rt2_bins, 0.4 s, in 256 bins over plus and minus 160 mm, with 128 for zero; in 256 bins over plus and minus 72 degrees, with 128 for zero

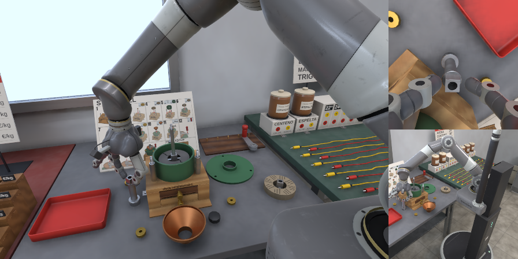R 485 453 113, 5 4 -100, 67 74 7, 31, tips 0 -28 176, 30 122 159, 0 26 178, -30 122 159. Base. Camera -80 323 533, 89 -13 -44, -16 -99 -3

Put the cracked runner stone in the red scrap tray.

0 129 126 148 128 128 126 210 128 130 128 128 129 128 128 125 128 128 129 127 128 128 128
